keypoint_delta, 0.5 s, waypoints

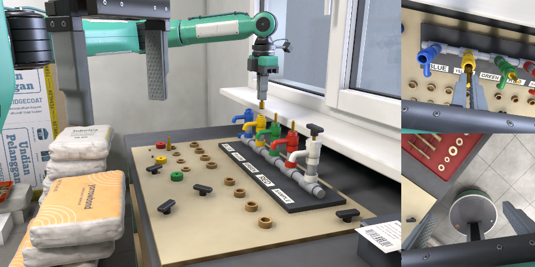R -74 59 327, 0 100 0, -41 0 -91, 110. L 184 188 1039, -1 100 0, 28 0 -96, 6. Base. Camera 403, 0 28 96, 100 2 0

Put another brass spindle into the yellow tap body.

R499500500500499500500500500 L497534498501501507505501496 B500500500
